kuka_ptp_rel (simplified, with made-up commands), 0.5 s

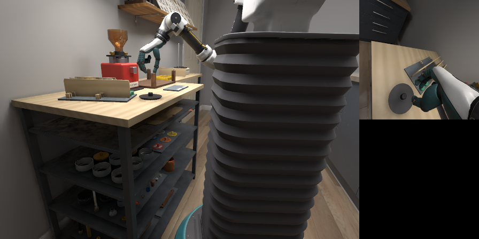R joints 4 15 129 27 -95 -9, 411 -227 969, -1 0 -100, 91 41 0, 27, tips 15 26 124, 23 67 126, 6 67 125, -10 40 66, -21 39 60. Torso joints 417. Base. Camera 256 624 1025, 2 -95 -32, -100 -3 2

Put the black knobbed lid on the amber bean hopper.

PTP_REL {A1 -4.63, A2 -2.50, A3 -7.36, A4 -2.45, A5 10.55, A6 -5.52}
GRIP(27.1)
